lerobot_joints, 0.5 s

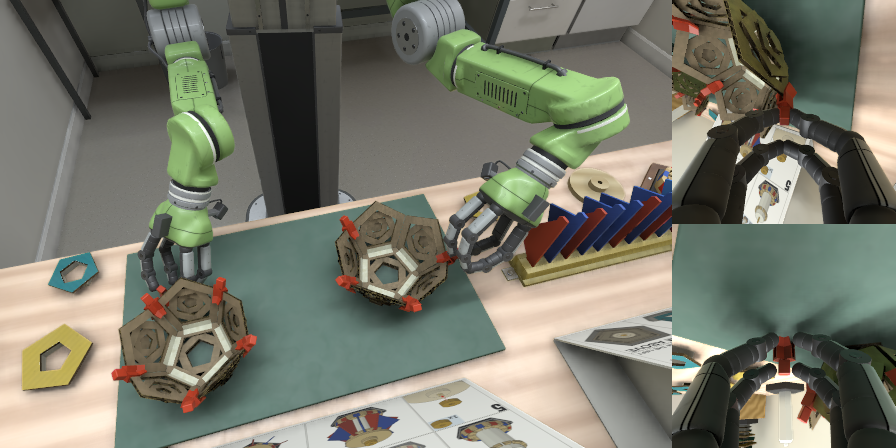R joints -16 -8 20 86 -3 -87 -12, 547 -186 40, 50 -34 -80, 56 83 0, 13, tips 18 -12 147, 18 17 146, -18 16 146, -18 -16 146. L joints 29 3 32 66 79 -115 -75, 565 281 111, 39 -53 -75, 11 84 -54, 3, tips 19 10 145, 18 -9 146, -18 -5 145, -18 5 145. Torso joints 825. Base. Camera 858 63 609, -59 4 -80, 6 100 1
{"right_j1.pos": -15.8, "right_j2.pos": -8.1, "right_j3.pos": 19.8, "right_j4.pos": 85.7, "right_j5.pos": -3.3, "right_j6.pos": -87.3, "right_j7.pos": -12.2, "right_grip.pos": 10, "right_thumb_x.pos": 18.4, "right_thumb_y.pos": -12.2, "right_thumb_z.pos": 146.9, "right_index_x.pos": 18.4, "right_index_y.pos": 16.9, "right_index_z.pos": 146.4, "right_middle_x.pos": -18.4, "right_middle_y.pos": 15.9, "right_middle_z.pos": 146.5, "right_ring_x.pos": -18.4, "right_ring_y.pos": -16.1, "right_ring_z.pos": 146.5, "left_j1.pos": 29.4, "left_j2.pos": 3.4, "left_j3.pos": 31.8, "left_j4.pos": 66.0, "left_j5.pos": 79.4, "left_j6.pos": -115.2, "left_j7.pos": -74.9, "left_grip.pos": 2, "left_thumb_x.pos": 18.5, "left_thumb_y.pos": 9.7, "left_thumb_z.pos": 145.3, "left_index_x.pos": 18.4, "left_index_y.pos": -9.1, "left_index_z.pos": 146.0, "left_middle_x.pos": -18.4, "left_middle_y.pos": -4.5, "left_middle_z.pos": 144.6, "left_ring_x.pos": -18.4, "left_ring_y.pos": 4.5, "left_ring_z.pos": 144.6, "t1.pos": 825.1, "forward.pos": 0.0, "left.pos": 0.0, "turn_left.pos": 0.0}

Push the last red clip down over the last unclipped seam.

{"right_j1.pos": -15.8, "right_j2.pos": -8.1, "right_j3.pos": 19.8, "right_j4.pos": 85.7, "right_j5.pos": -3.3, "right_j6.pos": -87.3, "right_j7.pos": -12.3, "right_grip.pos": 0, "right_thumb_x.pos": 18.4, "right_thumb_y.pos": -4.9, "right_thumb_z.pos": 146.9, "right_index_x.pos": 18.4, "right_index_y.pos": 7.9, "right_index_z.pos": 146.5, "right_middle_x.pos": -18.4, "right_middle_y.pos": 13.1, "right_middle_z.pos": 146.0, "right_ring_x.pos": -18.4, "right_ring_y.pos": -14.4, "right_ring_z.pos": 146.5, "left_j1.pos": 29.0, "left_j2.pos": 3.1, "left_j3.pos": 31.2, "left_j4.pos": 66.3, "left_j5.pos": 78.5, "left_j6.pos": -113.8, "left_j7.pos": -76.1, "left_grip.pos": 0, "left_thumb_x.pos": 18.5, "left_thumb_y.pos": -20.3, "left_thumb_z.pos": 125.3, "left_index_x.pos": 18.4, "left_index_y.pos": 33.9, "left_index_z.pos": 112.9, "left_middle_x.pos": -18.4, "left_middle_y.pos": 34.8, "left_middle_z.pos": 112.7, "left_ring_x.pos": -18.4, "left_ring_y.pos": -34.9, "left_ring_z.pos": 112.7, "t1.pos": 825.1, "forward.pos": 0.0, "left.pos": 0.0, "turn_left.pos": 0.0}
